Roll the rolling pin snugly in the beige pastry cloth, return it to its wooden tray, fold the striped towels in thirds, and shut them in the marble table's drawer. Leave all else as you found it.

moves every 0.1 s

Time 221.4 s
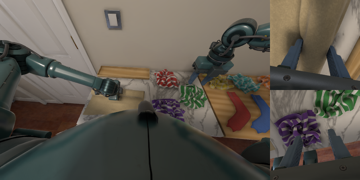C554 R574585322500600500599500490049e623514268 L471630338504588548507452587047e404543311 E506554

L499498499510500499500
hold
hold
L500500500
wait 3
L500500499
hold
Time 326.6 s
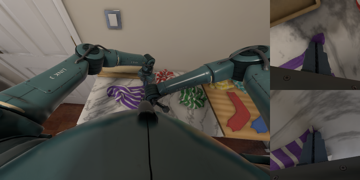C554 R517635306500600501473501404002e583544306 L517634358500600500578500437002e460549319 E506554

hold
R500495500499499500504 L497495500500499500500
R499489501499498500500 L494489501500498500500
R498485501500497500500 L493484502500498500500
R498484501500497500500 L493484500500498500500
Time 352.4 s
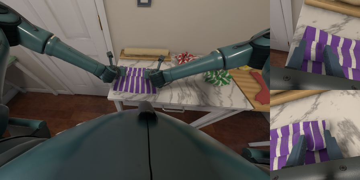C554 R529603362508557582599500490037e586531305 L474603368507557582600501490037e416521315 E506554

R501499483497500500500 L496499484497500500500e483509495
R500499483497500500503 L496499483497500500503e482510494
R500499483497500500500 L496499484497500500500e484511494
R500498483496500500500 L496498484496500501500e483511493
R500494482491500501500 L497493483491500501500e483503491
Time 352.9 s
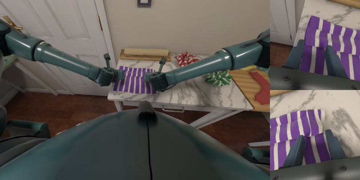C554 R529602354508561579599500490040e588529304 L472602360507562578600501490040e407526312 E506554

R499490481485500502496 L498489482486501502496e485492490
R498486481483500502500 L499486481484501502500e490483491
R498486481483500501497 L498486480483500502497
R498486481483500501500 L498486480483500502500
R498487481483500502500 L498487482484500502500
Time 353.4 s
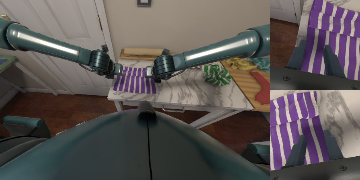C554 R528595343506583555599500490034e592520301 L471594349505583556599501490034e401518308 E506554

R498491488489500501500 L499492488489500501500
R499497496
hold
hold
hold
hold
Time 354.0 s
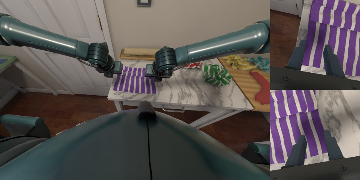C554 R527593341506587550599499490034e592518300 L471593347504587550599501490034e401516307 E506554

R501505494493500501500 L501505494493500501500
R501509488485501502500 L503509487485500501500
R501510485482501502500 L504511484482500501500
R501510485482500502500 L503511484482500502500
R501510485483500502500 L503511484482500502500
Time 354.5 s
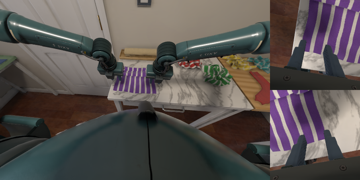C554 R528598335503597525599500489034e594520300 L472598340502597525599501490034e404516308 E506554

R501510485482500502500 L504510484482500502500
R501509485482500502500 L504510484483500501500e510505507
R500508486484500503500 L503509485484500501500e508504506
R500505491490500502500 L502505490490500501500
hold
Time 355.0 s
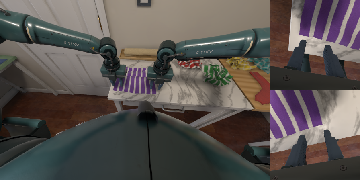C554 R528602328499600500599501489034e594525300 L474602333500600500599500490034e408519311 E506554

L500500499499500500500
hold
hold
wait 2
R500506503 L497505502
R501511506500500499500 L495511504
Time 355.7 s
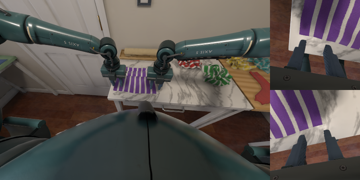C554 R528603329499600500599501489034e594526300 L474603333500600500599500490034e408519312 E506554

R501514507 L494514505
R501514507 L495513505501500500500
R500515504 L497514502
R500515501 L499515501
R500516500 L500516500
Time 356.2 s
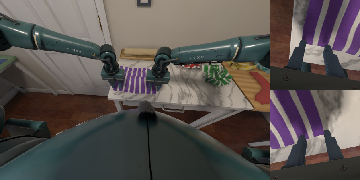C554 R528611331500600500599500489034e592530302 L471610335500600500599500490034e407523312 E506554

R500515500 L500515500
R500511500 L500512500
R500507500 L500507500
R500504500 L500504500
R500504500 L500504500
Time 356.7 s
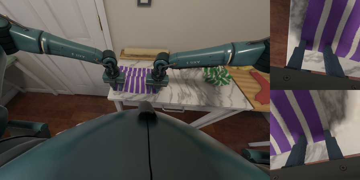C554 R528616331500600500599500489034e592533303 L471616335500600501599500490034e408526313 E506554

hold
L500503500
R500504500499500500500
hold
hold
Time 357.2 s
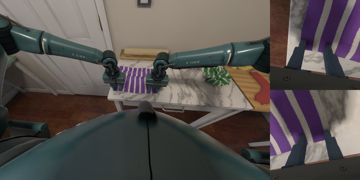C554 R528616332500600500599500489034e592533303 L471616335500600501599500490034e409526314 E506554

R499504500500500500495 L501503500499500500495
R498504500 L502503500
R498504499499500500497 L503503499500500499494
R498503499499500500494 L503503499500500499494
R497503500e496499502 L503503499
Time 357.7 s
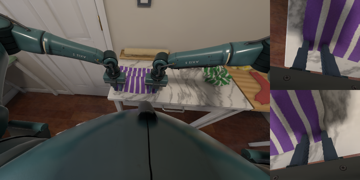C554 R527616332500600500599500489024e591533303 L472616335500600501599500490024e409526314 E506554

R497503500500500500495e495497502 L503502499499500500494
R497503500e497499502 L503502500e503499501
R498503499499500500496 L503502500500500500497
R497503500 L503502500
R498502500500500500496 L503502499500500500496
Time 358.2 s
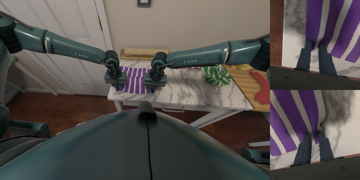C554 R526615332500600500599500489012e589532304 L474616335500600501599501490012e411526315 E506554

R497502500
L502502499
R498502500 L502502499
hold
hold
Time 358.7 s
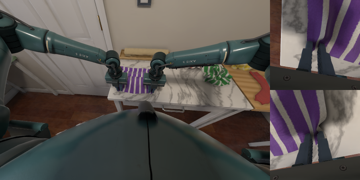C554 R525615332500600500599500489011e589532304 L475616335499600501599501490011e412526315 E506554

R500502499499500500497 L500502500499501499497
R500502499499500500497 L500502500499501500497
R500502500500500500497 L500502500500500500497
hold
hold
hold
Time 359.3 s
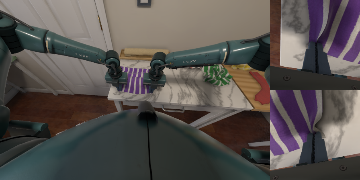C554 R525615332500600500599500489002e589532304 L475616335500600501599500489002e411526315 E506554

R501502500499500500497 L500502500499500500497
hold
hold
R501494501500500500504 L500494502500500500504
R501486502 L500485504
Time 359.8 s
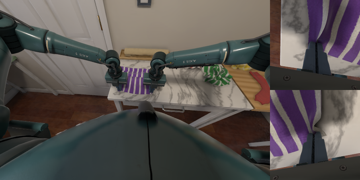C554 R525615332500600500599500489002e589532304 L475615335500600500599500489002e411525315 E506554

R501479504500499500500 L500478505
R501476505 L500476506
R502473508501500499500 L500473508501500500500
R501471509503500499500 L501470510503500500500
R501468510504500500500 L501468510504500500500
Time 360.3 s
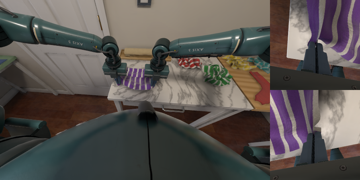C554 R526601335501600502599499490002e590525302 L475601339500600502599500489002e409520312 E506554

R501467511504500500500 L501467511504500500500e498482494
R501467512504500499500 L501466512504500500500e500481494
R501467512504500499500 L502466512504500500500
R501466512504500500500 L501466511504500500500
R502466512504500500500e499482495 L501466512504500500500
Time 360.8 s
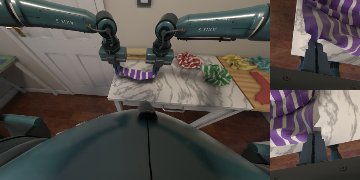C554 R526584341501600509599500490002e591517300 L476583344501600509599500490002e409511309 E506554

R501466512504500499500 L501466512504500500500
R501466511504500499500 L501466511504500500500
R501466510504500500500 L501466511504500499500
R501466509504499500500 L501466509504500499500
R500466507505500499500 L501466506505500500500e501484492
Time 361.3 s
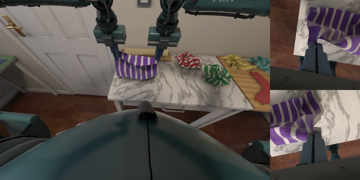C554 R527565347502599516599500490002e590508298 L476565350502599517599500490002e409505307 E506554

R500465504506500499500 L501466504506500500500e501483491
R500465502506500499500 L500465502506500500500e499485491
R500465501505500500500 L500465501505500499500e498487491
R500466500505500499500 L500465500505500499500
R500466500506500499500 L500465500506500500500
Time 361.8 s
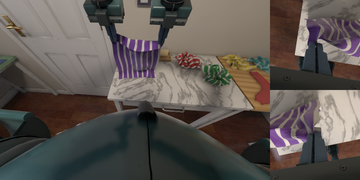C554 R527547348503596526599500490002e589500294 L476547351503596526599500490002e408497302 E506554

R500465500506500499500 L500465500506500500500
R500465500506500500500e497483490 L500466500506500500500
R500467499506500500500 L500467498506500499500
R500470496505500499500 L500469496505500499500
R499474492504500499500 L499474492504500500500
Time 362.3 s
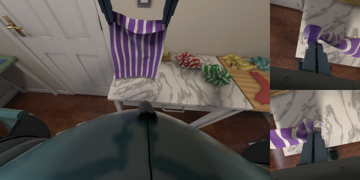C554 R527530347504593536599500489002e588492289 L476530351504593536599500490002e408491297 E506554

R498479489 L498479489e498489489
R499483485502500500500 L498483485502500500500
R499485483 L498485483502500500500
R499486482502500500500 L498486482
R498486483 L498485483501500500500
